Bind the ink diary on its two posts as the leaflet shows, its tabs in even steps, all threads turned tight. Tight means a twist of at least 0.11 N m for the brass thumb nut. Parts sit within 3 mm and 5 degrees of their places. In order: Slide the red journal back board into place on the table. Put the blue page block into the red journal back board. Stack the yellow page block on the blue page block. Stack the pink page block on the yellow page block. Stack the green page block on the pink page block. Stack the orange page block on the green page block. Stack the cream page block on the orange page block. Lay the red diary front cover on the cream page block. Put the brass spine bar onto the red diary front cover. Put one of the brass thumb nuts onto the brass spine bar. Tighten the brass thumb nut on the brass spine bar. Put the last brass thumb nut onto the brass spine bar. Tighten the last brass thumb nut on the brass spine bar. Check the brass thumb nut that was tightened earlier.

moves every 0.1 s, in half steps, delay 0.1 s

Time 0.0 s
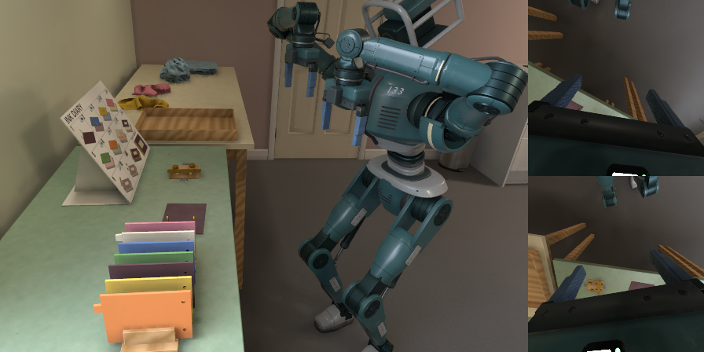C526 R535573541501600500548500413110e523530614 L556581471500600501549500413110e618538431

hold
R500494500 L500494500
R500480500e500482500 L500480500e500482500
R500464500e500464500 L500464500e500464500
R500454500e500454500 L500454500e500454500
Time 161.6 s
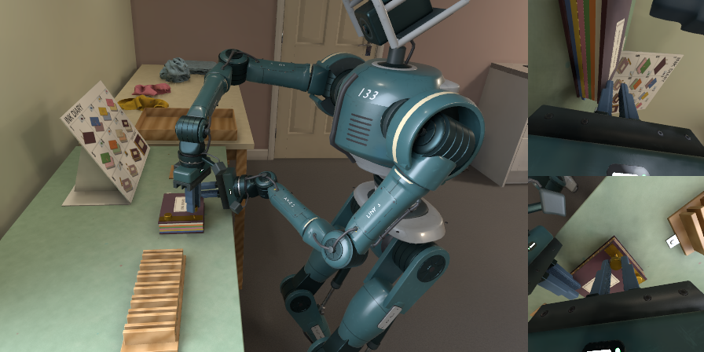C526 R466635464500600500467500406019e485555532 L460638493403522514478402503012e557631425

R498512500
R500512500
R500512500
R500512500
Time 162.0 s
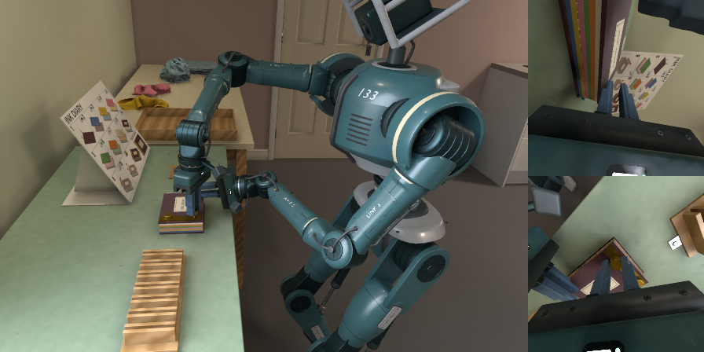C526 R466638464500600500467500406019e485556532 L460638493403522514478402503012e557631425

R498512500
R498516500
R498502500 L498502500500500500500
hold
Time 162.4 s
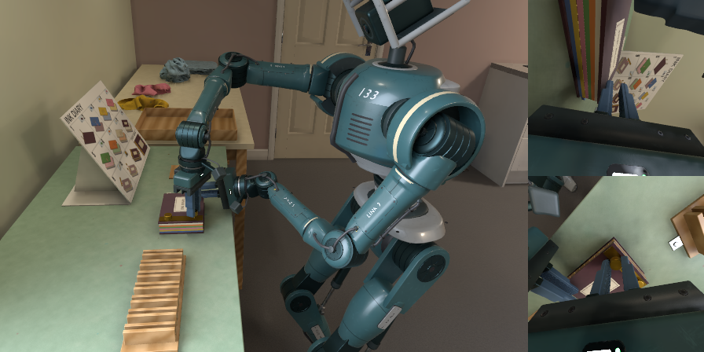C526 R466638464500600500467500406019e485556532 L460638493403522514478402504012e557631425

hold
hold
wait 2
R502496500
R502490500
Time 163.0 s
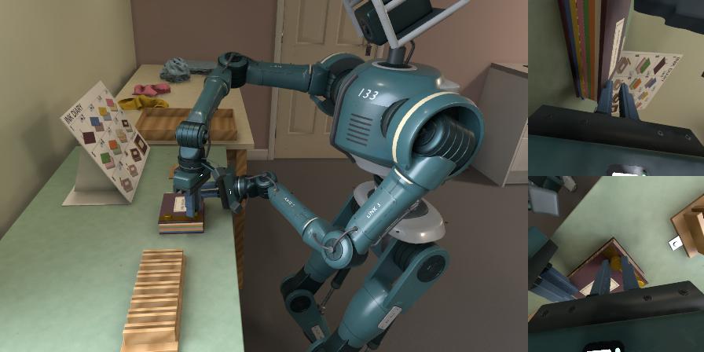C526 R466638464500600500467500406019e485556532 L460638493403522514479402504012e557631425

R500480500
R500476500
R500478500
R500486500
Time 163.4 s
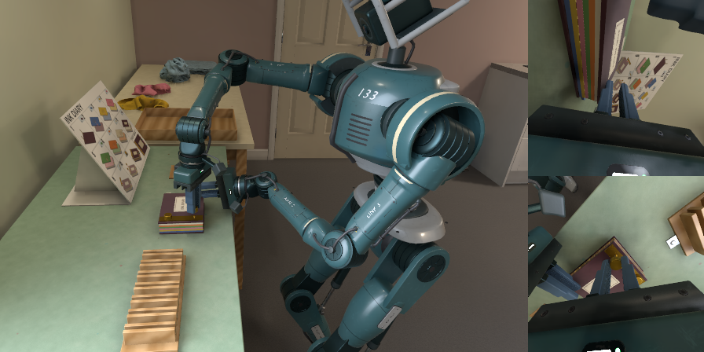C526 R466634464500600500467500406019e485554533 L460638493403522514479402504012e557631425

R500492500
R500498500500498500500
hold
hold
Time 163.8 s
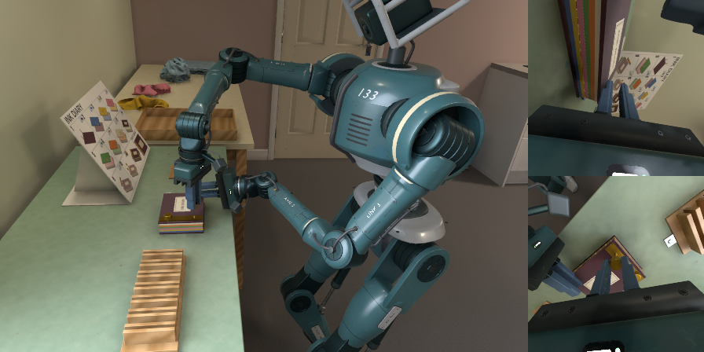C526 R466632464500600500467500406019e485553533 L460638493403522514479402504012e557631425

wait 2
R500504500
R500508500
R500510500
R500512500
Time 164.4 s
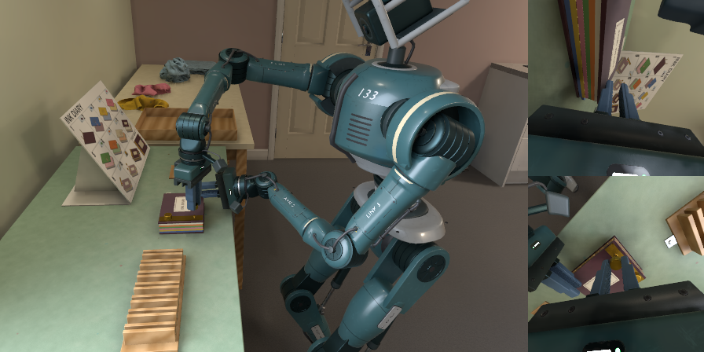C526 R466633464500600500467500405019e485554533 L460638493403522514479402504012e557631425

R500512500
R500512500
R500512500
R500512500
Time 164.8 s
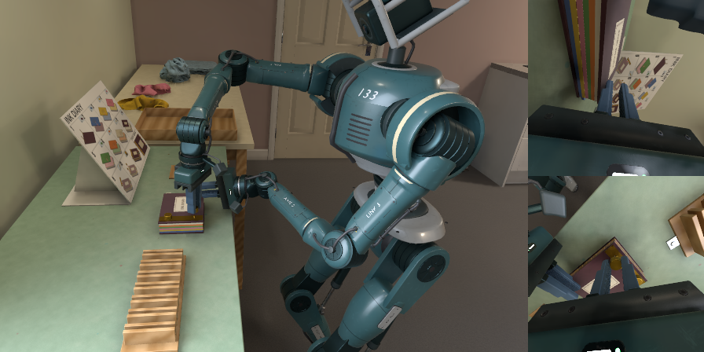C526 R467636464500600500467500405019e485555533 L460638493403522514479402503012e557631425

R500510500
R500510500
R500512500
R500512500
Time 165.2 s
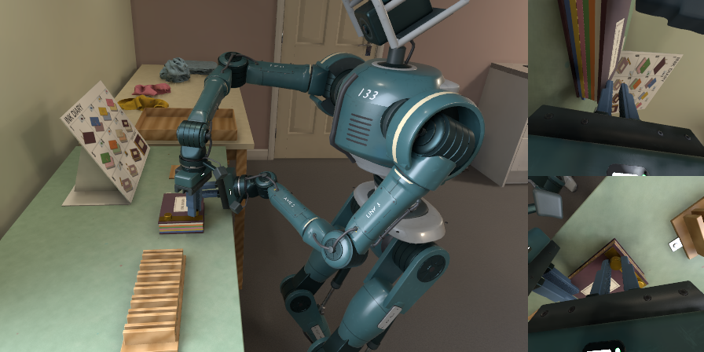C526 R467638464500600500467500405019e485556532 L460638493403522514479402504012e557631425

R500516500
R500518500
R498502500 L498502500
hold
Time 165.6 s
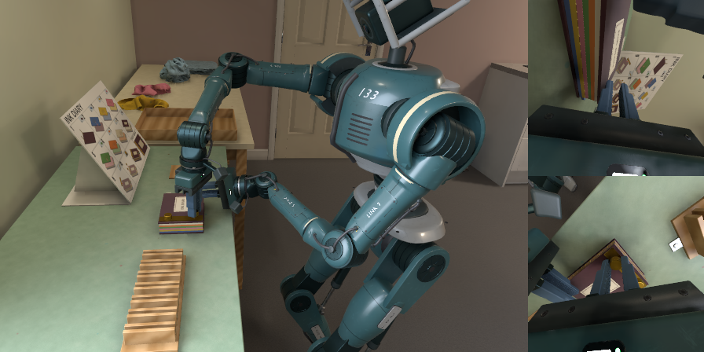C526 R467638464499600500467500406019e485557532 L460638493403522514479402504012e557631425

hold
hold
R500498500
hold
R500496502
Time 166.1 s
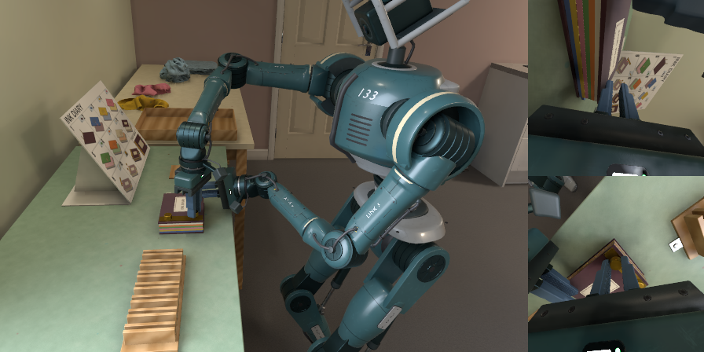C526 R467638464500600500467500405019e485557532 L460638493403522514478402504012e557631425

R500492502
R500486500
R500478500
R500476502
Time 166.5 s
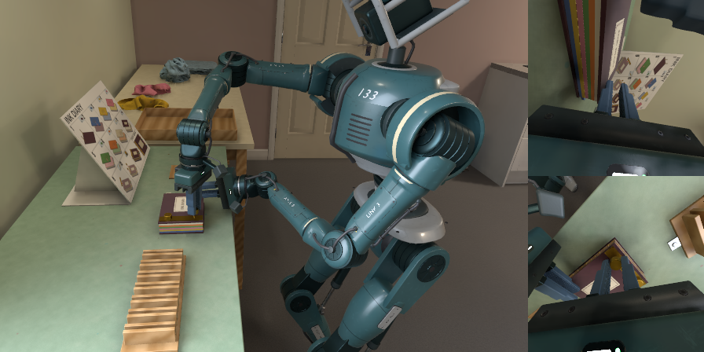C526 R467635464500600500467500405019e485555533 L460638493403522514478402504012e557631425

R500480502
R500488500
hold
hold
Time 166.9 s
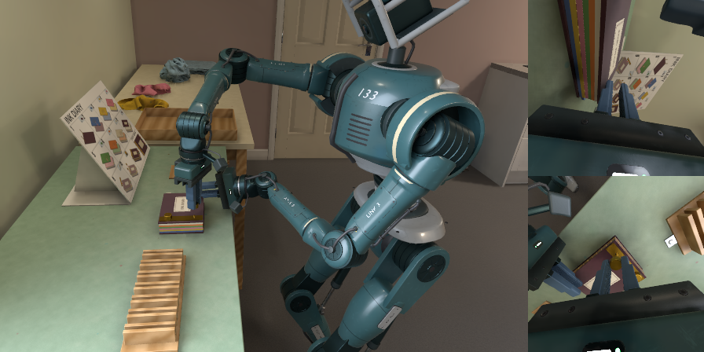C526 R467632464500600500467500405019e485554533 L460638493403522514478402504012e557631425

R500500500
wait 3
R500504500
R500508500
R500510500
R500510500
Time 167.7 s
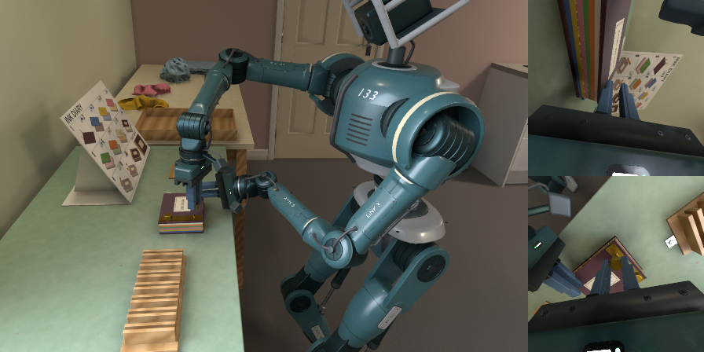C526 R467633464500600500467500405019e485554533 L460638493403522514478402504012e557631425

R500512500
R500512500
R500512500
R498512500
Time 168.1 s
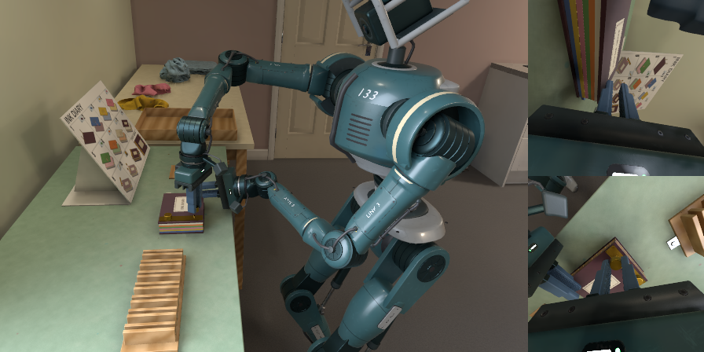C526 R467635464500600500467500405019e485556533 L460638493403522514478402504012e557631425

R498512500
R500512500
R500512500
R500512500
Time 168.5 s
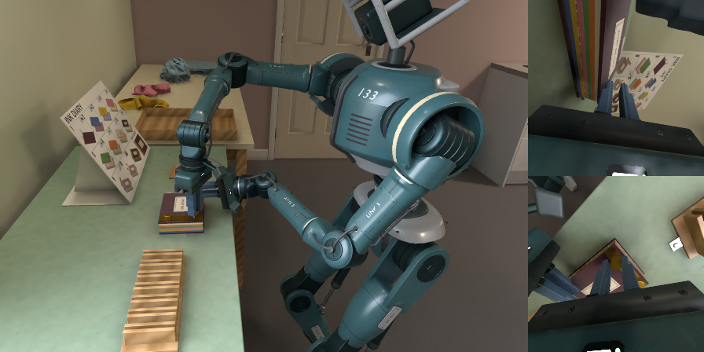C526 R467638464500600500467500405019e485557533 L460638493403522514478402504012e557631425

R500514500
R500516500
R498502500
hold
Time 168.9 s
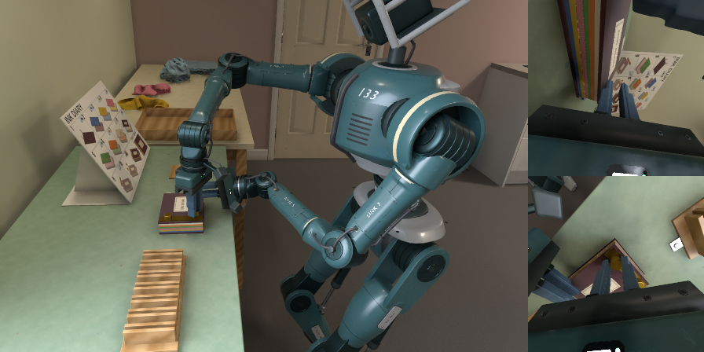C526 R467638464499600500467500405019e485557533 L460638493403522514479402504012e557631425

hold
R500502500
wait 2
R500496500
R500490500
R500480500
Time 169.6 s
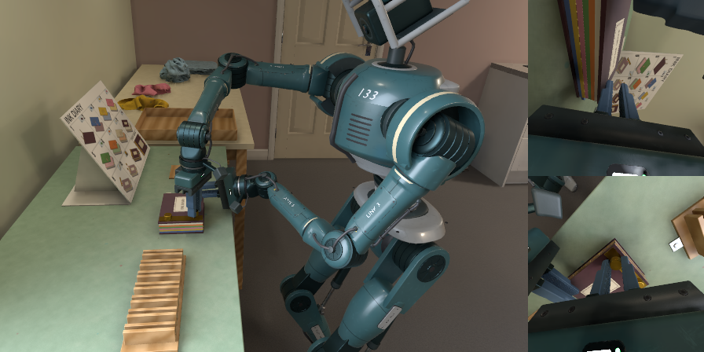C526 R467638464500600500467500405019e485557533 L460638493403522514478402504012e557631425

R500474500
R500478500
R500484500
hold
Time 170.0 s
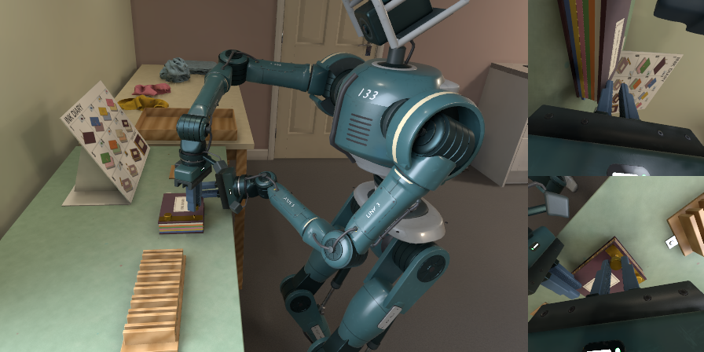C526 R467633464500600500467500405019e485554533 L460638493403522514478402504012e557631425

R500498500
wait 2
R500502500
R500506500
R498510500
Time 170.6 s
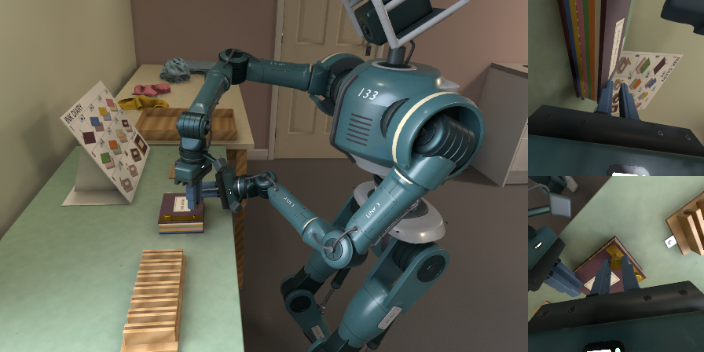C526 R467632464500600500467500405019e485554533 L460638493403522514478402504012e557631425

R498512500
R498512500
R498510500
R498510500
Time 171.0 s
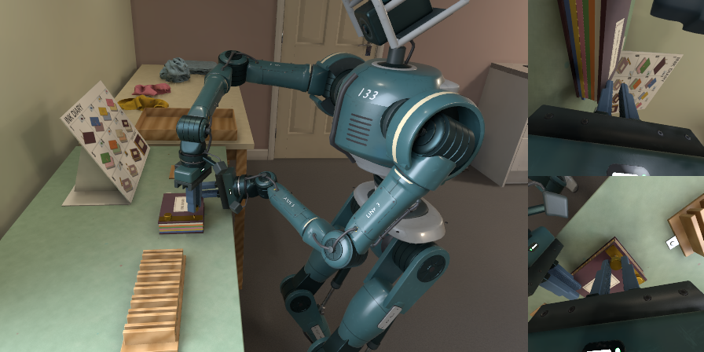C526 R467634464500600500467500405019e485555533 L460638493403522514478402504012e557631425

R500512500
R500512500
R500512500
R498512500
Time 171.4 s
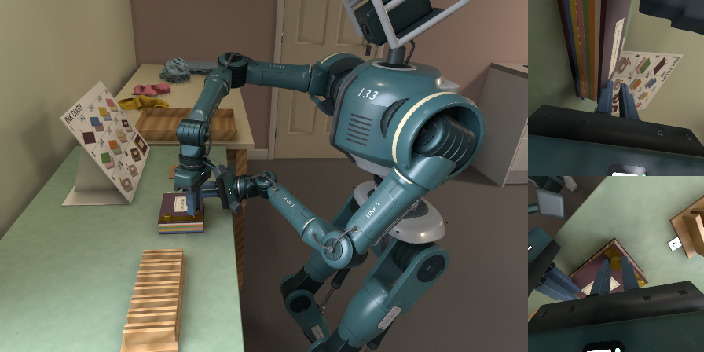C526 R467637464500600500467500405019e485557533 L460638493403522514478402504012e557631425

R498512500
R498514500
R498518500
R498502500
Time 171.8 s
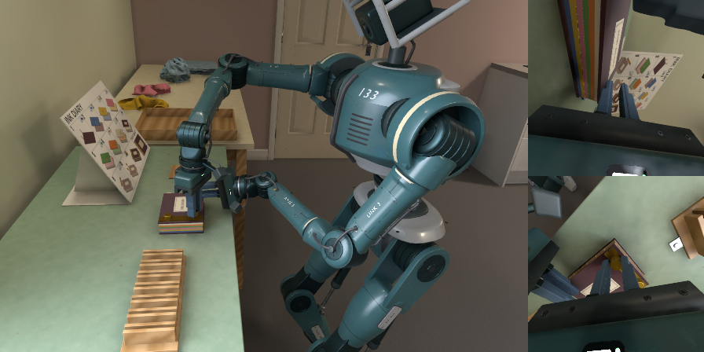C526 R467638464500600500467500405019e485557532 L460638493403522514479402504012e557631425

hold
hold
hold
hold
hold
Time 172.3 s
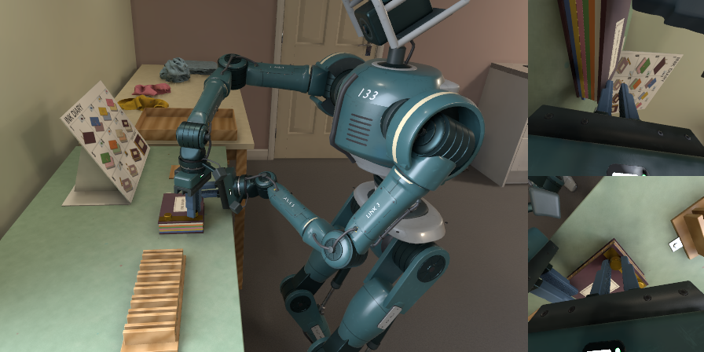C526 R466638464500600500467500405019e485558532 L460638493403522514478402503012e557631425

R500494500
R500488500
R500478500
R500474502
R500476502
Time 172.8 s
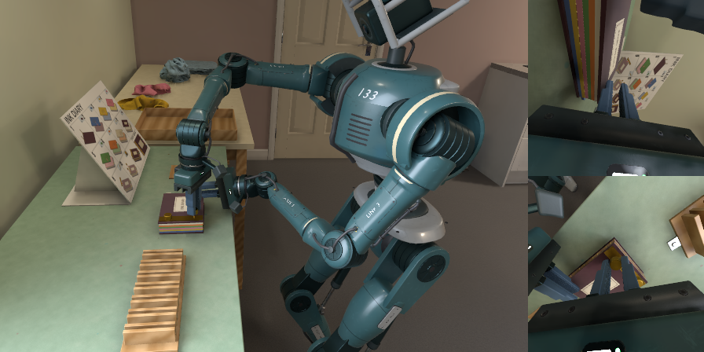C526 R466635464500600500467500405019e485555533 L460638493403522514478402504012e557631425

R500484500
hold
hold
hold
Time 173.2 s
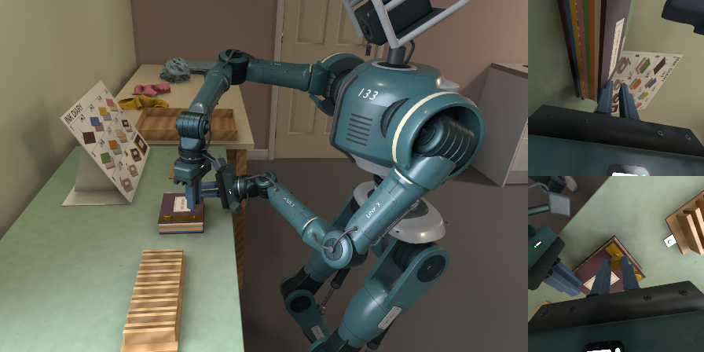C526 R466632464500600500467500405019e485554533 L460638493403522514478402504012e557631425

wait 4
R500504500
R500506498
R500510498
R500514500
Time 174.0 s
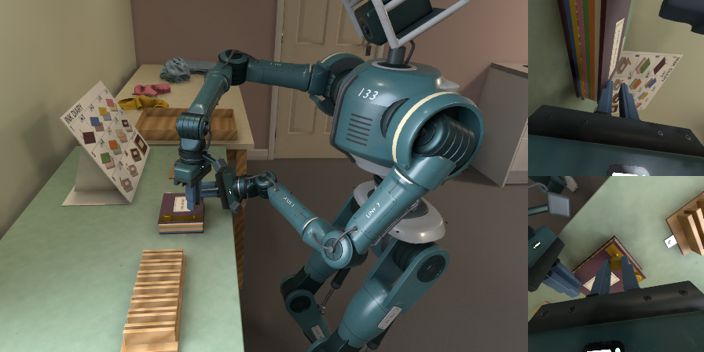C526 R467633464500600500467500405019e485555533 L460638493403522514478402504012e557631425

R500516500
R500516500
R500512500
R498508500
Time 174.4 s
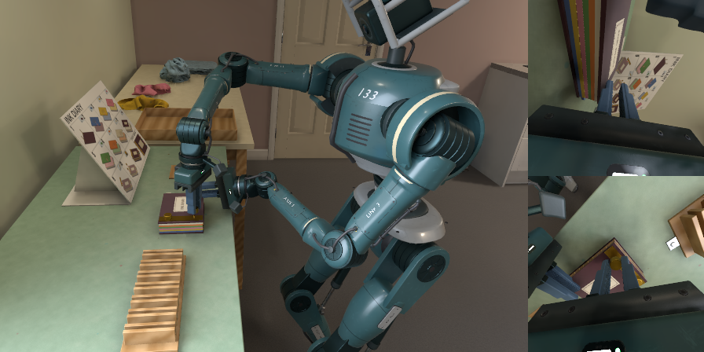C526 R467636464500600500467500405019e485557533 L460638493403522514478402503012e557631425

hold
hold
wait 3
R500498500
hold
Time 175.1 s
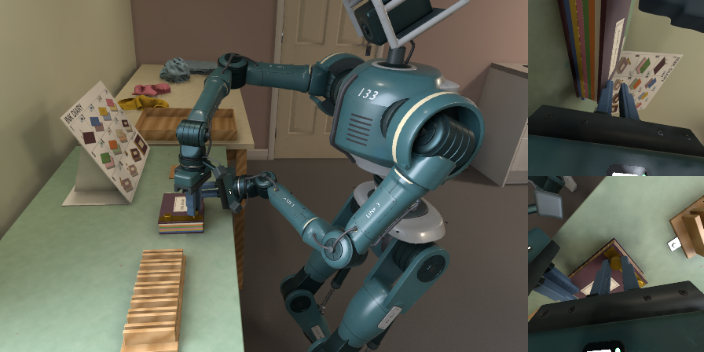C526 R467637464500600500467500405019e485557533 L460638493403522514478402504012e557631425

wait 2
R500502500
R500506500
R500508500
R498510500
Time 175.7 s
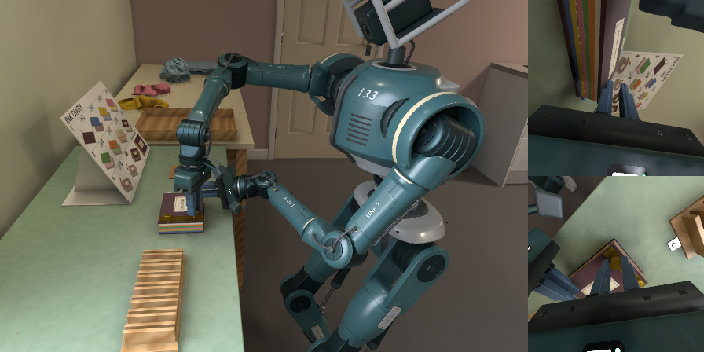C526 R467637464500600500467500405019e485557533 L460638493403522514478402504012e557631425

R498510500
R500510500
R500508500
hold
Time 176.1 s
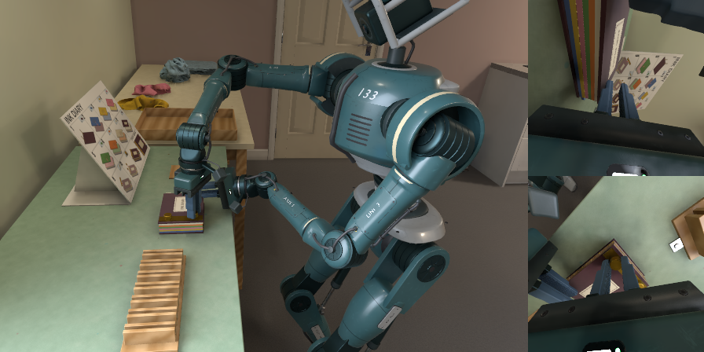C526 R466639464500600500467500405019e485558532 L460638493403522514478402503012e557631425

hold
L498506500
R500502500500506500500 L498508500
R500502500500544500500
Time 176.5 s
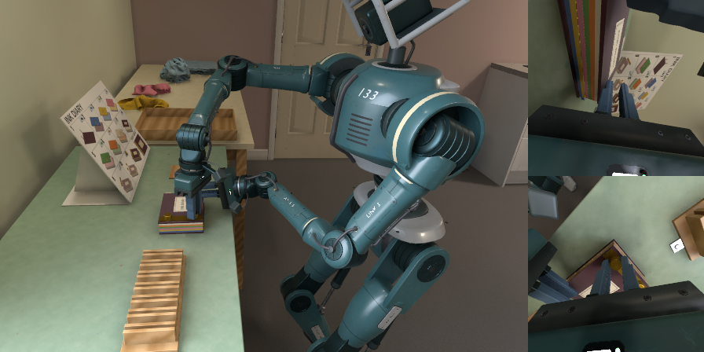C526 R467639464500600500466500406019e485559532 L460638493403521514479402503012e557631425

R500502500500584500500 L498508500
R500502500500602500500
R500502500498604500500e500492498
R500502500498606500500
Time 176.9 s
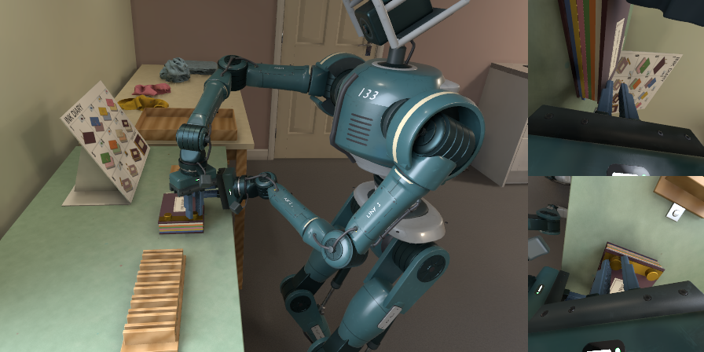C526 R467639464500600501414500449019e485558532 L460638493403521514479402504012e557631425

R500502500498606502500
R500502498498606502500
R500502498498606500500
R498502498498606500500e501492496
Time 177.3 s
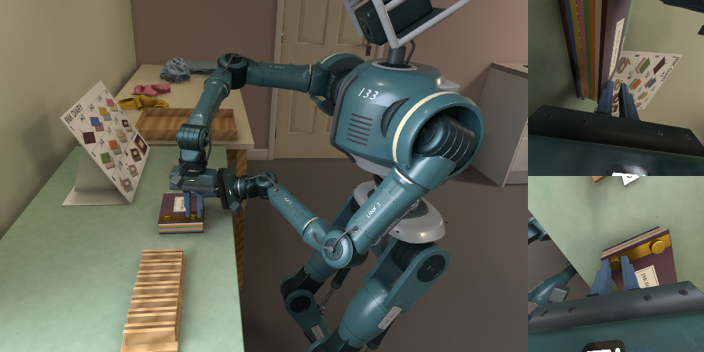C526 R467639464500600500403500526019e485557531 L460638493403521514479402504012e557631425

R498502498498606500500
R498502498498606502500
R498502498498606502500
R498502500498604502500
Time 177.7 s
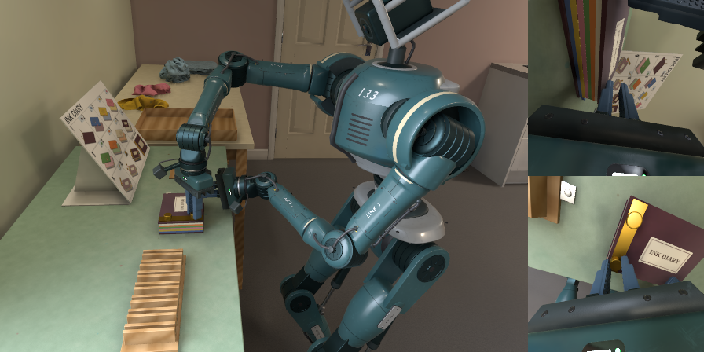C526 R467639464500600500450500587019e485555531 L460638493403521514479402504012e557631425

R498502500498604500500e501488494
R498502498498606500500
R498502498498606500500
R498502500498606502500
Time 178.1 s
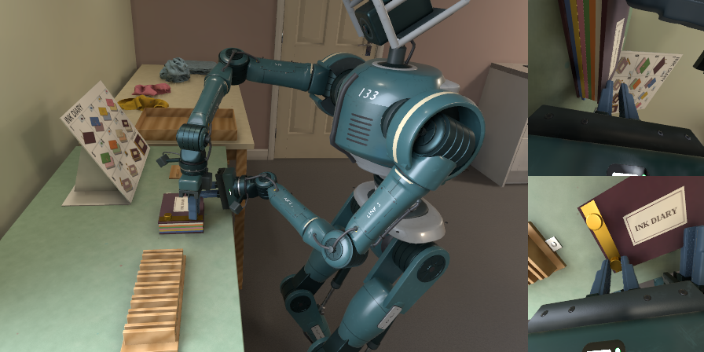C526 R467639464500600500517500599019e485553530 L460638493403521514479402504012e557631425

R498502500498606502500
R498502500498606502500
R498502500498606500500
R498502500498606502500e503486496
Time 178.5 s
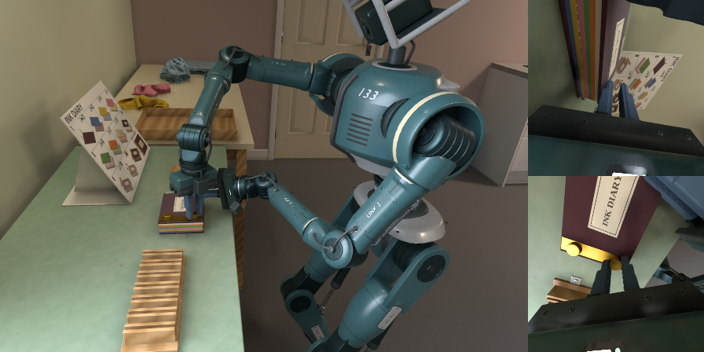C526 R467639464500600501587500549019e485551529 L460638493403521514479402503012e557631425

R498502500498600502500
R500502500498562500500
R500502500498522500500
hold
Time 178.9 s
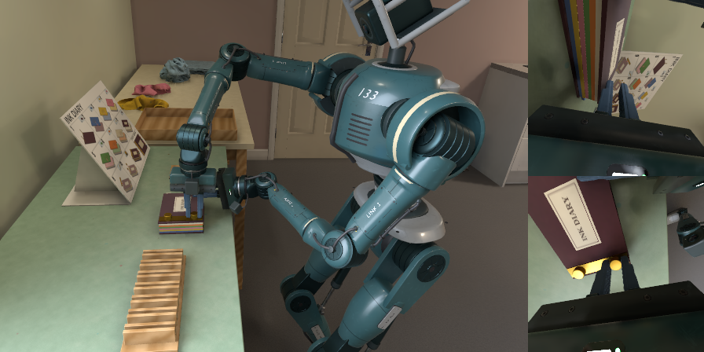C526 R467639464499600500600501504019e486550528 L460638493403521514479402503012e557631425

hold
R500502500500500500510
hold
hold
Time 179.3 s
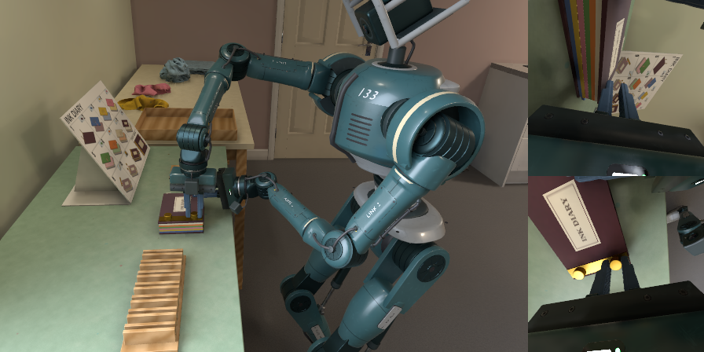C526 R467640464500600500600500503028e486550528 L460638493403521513479402503012e557631425

R498502500
R498502500500492500500
R498500500500452500500
R498498500502412500500
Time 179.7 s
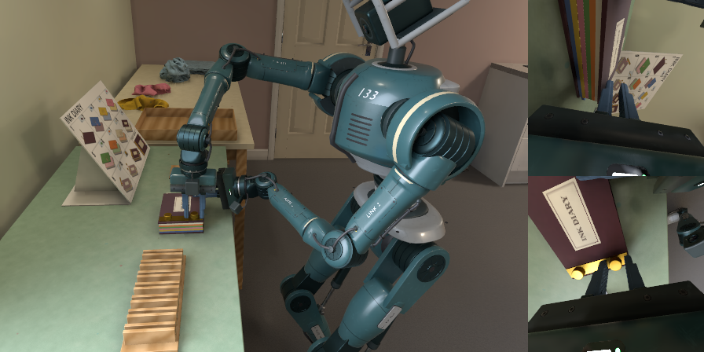C526 R467640464499600500599501510029e486550528 L460638493403521513479402503012e557631425

R500500500502394500500
R498500500500390500500
R498500500500388500500e499506506
R500500502502388500500
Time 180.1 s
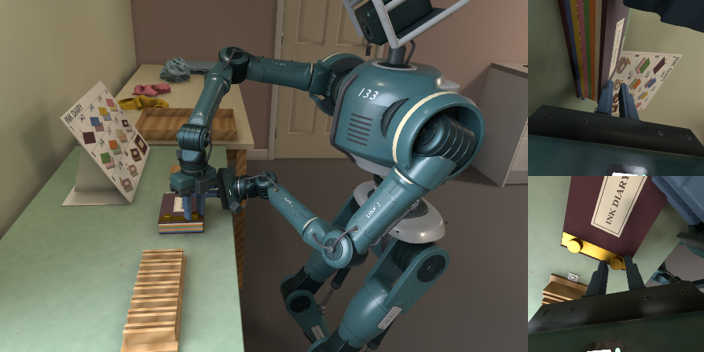C526 R466640464499600500554501584029e485553530 L460638493403521514479402504012e557631425

R500500500502390500500
R498502500502390500500
R498502500502388500500
R500502500502388498500
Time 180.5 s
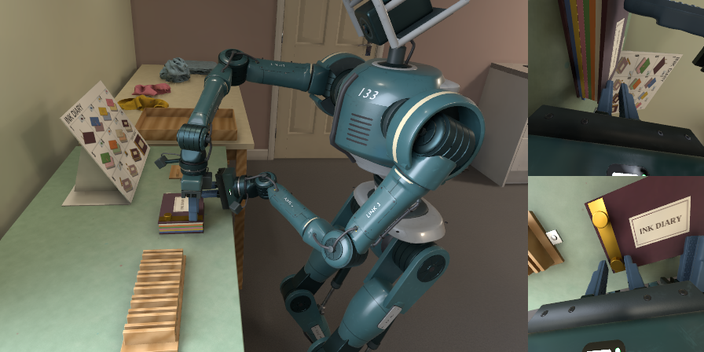C526 R467640464499600500475500597029e485555531 L460638493403521514479402503012e557631425

R500500500502388498500
R498500502500388500500e500500502
R500500502500388500500
R500500500502388500500
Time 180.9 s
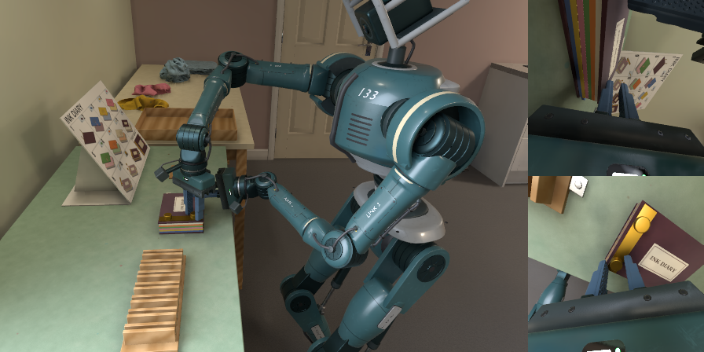C526 R467639464500600500412500547029e485556531 L460638493403521514479402503012e557631425

R500502500502388500500
R498502500502388498500
R498502502502390498500
R498500500500388500500
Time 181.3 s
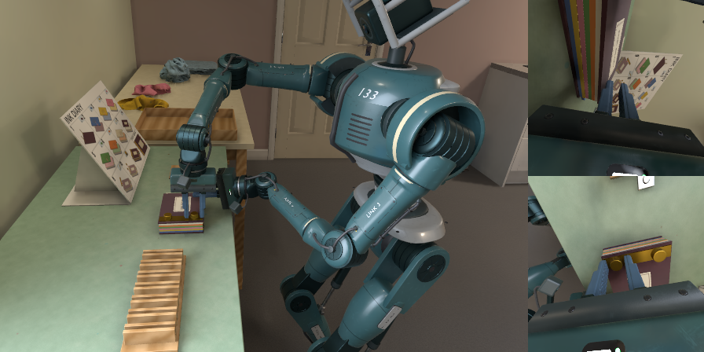C526 R467640464500600501406500466029e485558531 L460638493403521514479402503012e557631425

R500500500500388500500
R500500500502390500500e500502500
R500502500502388500500
R500500500502388498500
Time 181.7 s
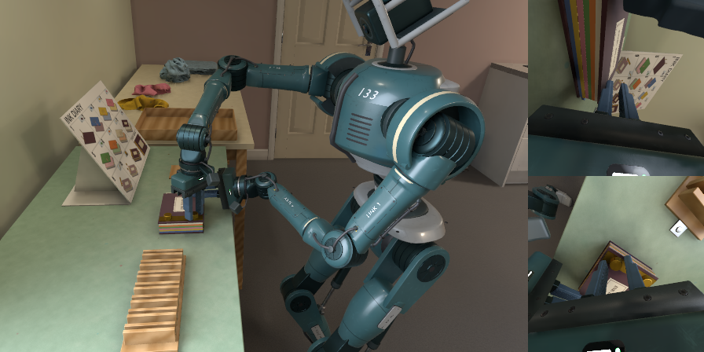C526 R467639464499600500462500408029e485559532 L460638493403521514479402503012e557631425

R500502500502388498500
R498500500502388500500e500496498
R498500502502390500500
R498500500502388500500
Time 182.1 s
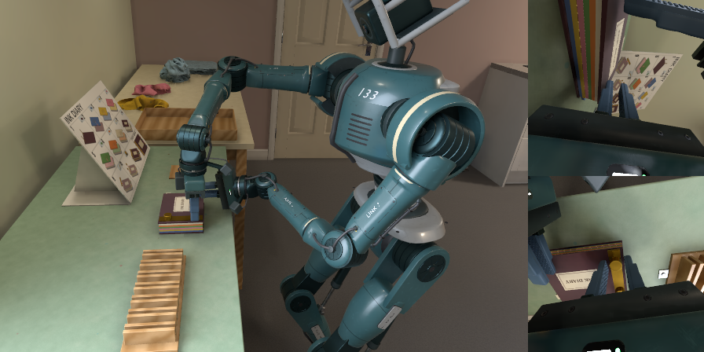C526 R466639464499600501542501409029e485559532 L460638493403521514479402503012e557631425

R500502500500388498500
R500502500502396498500
R500500500502436500500
R500500500500476500500
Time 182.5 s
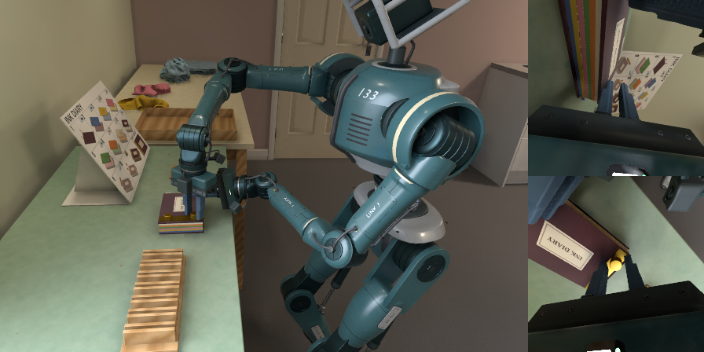C526 R467640464499600501590501457029e485560532 L460638493403521514479402503012e557631425

hold
R498502500500500500484
hold
hold
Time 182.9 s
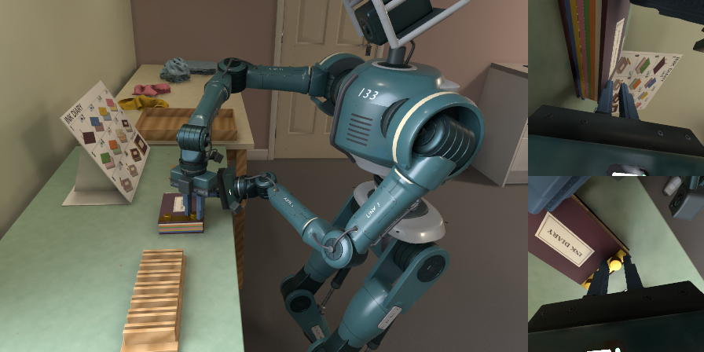C526 R466640464499600501591501459020e485560533 L460638493403521514479402503012e557631425

R500500500
R500500500500508500500
R500500500498548500500
R500500500498588500490
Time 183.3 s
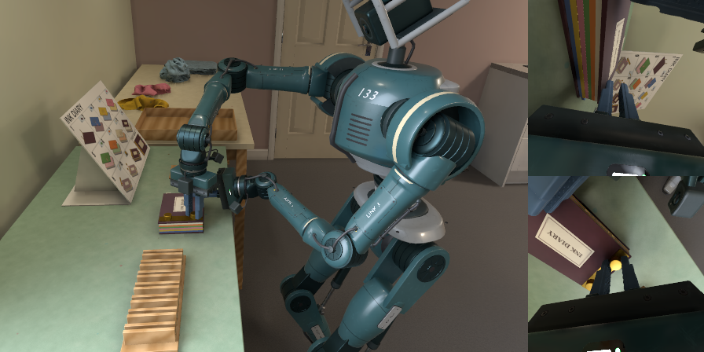C526 R466640464499600501588501453019e485560533 L460638493403521514479402503012e557631425

R500500500498606500500e500492498
R500500500498612500500
R500500500498614500500
R500500500498612500500
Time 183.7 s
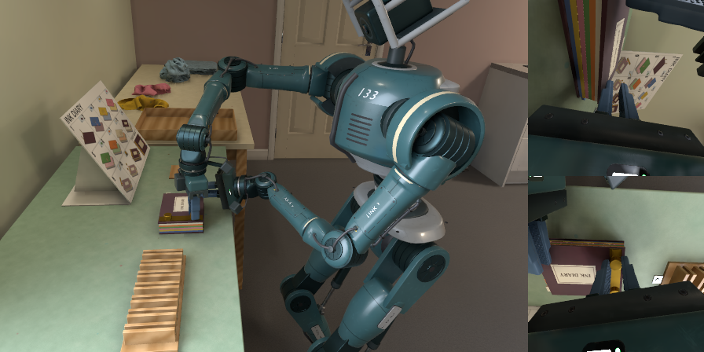C526 R466640464499600501518501402019e485559532 L460638493403521514479402503012e557631425

R500500500498612500500
R500500498496612499500e500490498
R500500498496612501500
R500500498498612502500
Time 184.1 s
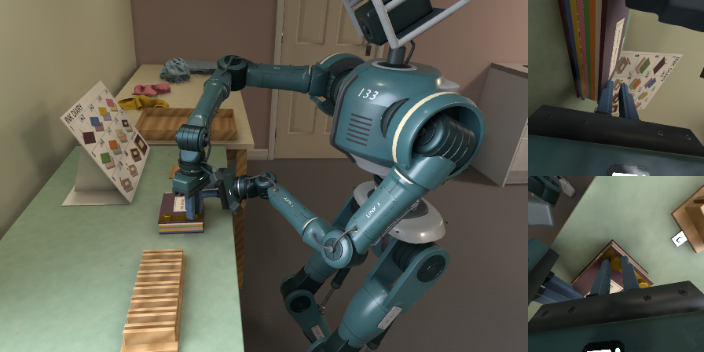C526 R466640464500600501439501420019e485558532 L460638493403521513479402504012e557631425

R500500498498612500500
R500500498496612501500
R500500498498610502500
R500500498498612502500
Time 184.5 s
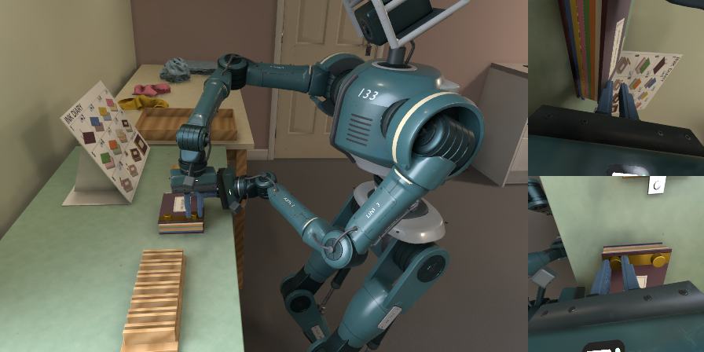C526 R467640464500600501400500491019e485557531 L460638493403521513479402504012e557631425

R500500498498612502500e500492498
R498500498498612502500
R498500498498612502500
R498500498498612502500e501492496
